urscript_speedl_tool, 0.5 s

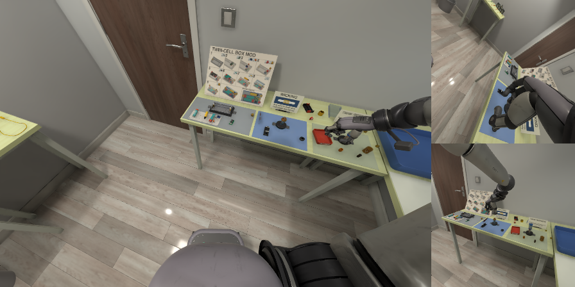R 428 416 314, 0 100 1, -82 -1 57, 14, tips 14 20 90, 14 57 90, 5 37 62, -9 34 55. Base. Camera 650, 0 82 58, 100 0 0

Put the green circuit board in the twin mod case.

speedl(in_tool([0.058, 0.168, -0.033, -0.02, 0.02, -1.26]), a=5)
rq_move(252)
set_thumb([0.001, 0.011, -0.002])
set_index([0.001, -0.009, 0.000])
set_middle([0.000, 0.000, -0.001])
set_ring([0.000, 0.000, 0.001])
set_base([0.000, 0.000, 0.000])
